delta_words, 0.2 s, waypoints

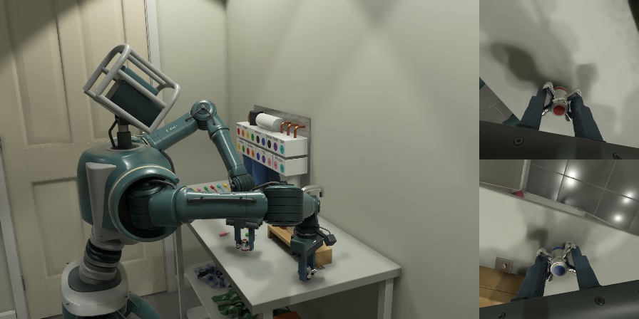R 178 624 1118, 1 100 -1, -62 0 -78, 34. L 0 609 1282, 0 100 0, 92 0 -40, 34. Base. Camera 1444, -1 24 97, 100 3 0

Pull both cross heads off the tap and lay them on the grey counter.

R down 7 tipaway 0 close 34 L left 1 down 17 tipaway 0 close 33 B500500500
